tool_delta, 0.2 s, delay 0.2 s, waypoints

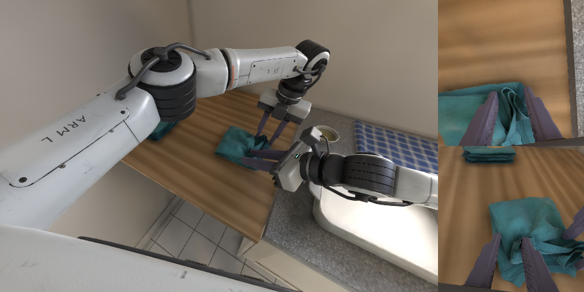R 97 364 275, -57 58 58, 71 0 70, 33. L 162 371 364, -11 99 6, 86 13 -49, 40. Base. Head 12 49. Camera 403, 0 75 66, 100 0 0

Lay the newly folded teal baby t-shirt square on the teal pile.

R498503491500499500500 L499510499497499500500 B500500500 E501499
